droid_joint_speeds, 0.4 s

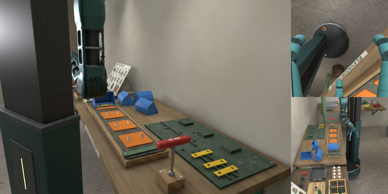R joints -65 -10 122 42 -105 106, 113 244 939, -1 0 -100, 89 -45 -1, 148, tips 0 -84 152, 73 42 152, -73 42 152. Torso joints 812. Base. Camera -388 -516 1242, 83 50 -26, 52 -85 4

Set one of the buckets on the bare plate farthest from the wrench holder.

[0.53, 0.02, 0.06, 0.06, -0.23, -0.18, 0.00, 0.000, 0.000, 0.000, 0.000, 0.000, 0.000, 0.000, 0.000, 0.000, 0.000, 0.000, 0.000, 0.000]
